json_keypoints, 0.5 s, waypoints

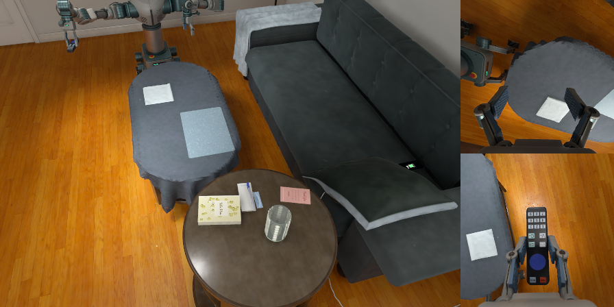R 696 -542 470, 42 -10 -90, -24 -97 0, 38. L 468 239 314, -1 0 -100, 94 33 -1, 96. Base. Camera 2717 -164 1521, -62 21 -75, 30 95 1
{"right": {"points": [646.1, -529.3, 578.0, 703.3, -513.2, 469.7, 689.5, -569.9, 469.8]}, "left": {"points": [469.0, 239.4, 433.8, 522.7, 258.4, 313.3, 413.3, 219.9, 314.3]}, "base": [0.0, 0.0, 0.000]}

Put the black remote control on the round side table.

{"right": {"points": [645.6, -531.1, 577.3, 702.2, -517.6, 469.1, 689.7, -568.9, 469.0]}, "left": {"points": [468.7, 237.8, 434.4, 522.5, 257.0, 313.9, 413.0, 218.5, 314.8]}, "base": [-8.1, -85.5, 0.133]}
